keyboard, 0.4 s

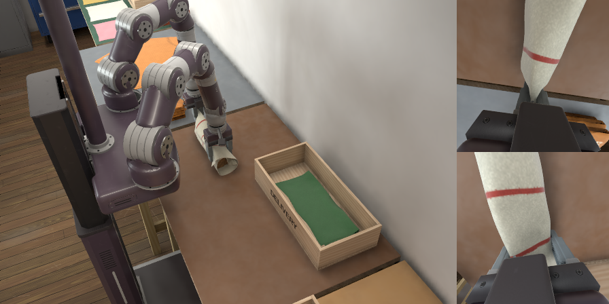R -98 1078 1206, 0 100 0, 92 0 39, 67. L -189 1062 1421, 0 100 0, -93 0 -38, 13. Base. Camera 1923, -4 66 75, 100 6 0

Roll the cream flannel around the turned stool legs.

R> d5 r33 s8 x2 L> d5 r32 s8 x2
